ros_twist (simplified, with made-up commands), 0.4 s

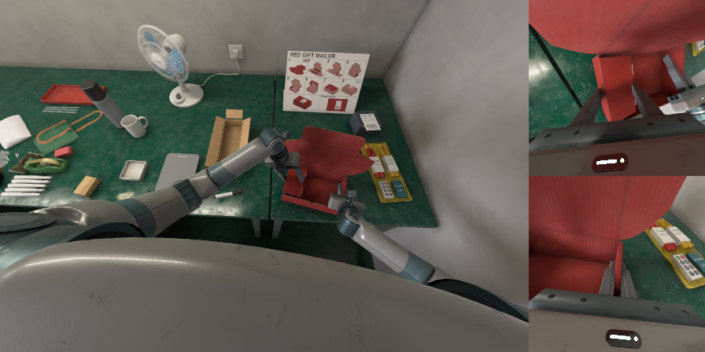R 537 -282 33, 83 -11 -55, -12 -99 2, 9. L 517 -50 84, 0 -40 -92, -11 -91 39, 70. Base. Camera 113 12 831, 47 8 -88, 16 -99 0

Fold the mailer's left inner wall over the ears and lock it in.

right_twist: {linear: {x: 0.000, y: 0.000, z: 0.000}, angular: {x: 0.00, y: 0.00, z: 0.00}}
right_gripper: {position: 0.007}
left_twist: {linear: {x: 0.027, y: -0.007, z: -0.027}, angular: {x: 0.32, y: -0.56, z: 0.17}}
left_gripper: {position: 0.067}
cmd_vel: {linear: {x: 0.000, y: 0.000}, angular: {z: 0.000}}
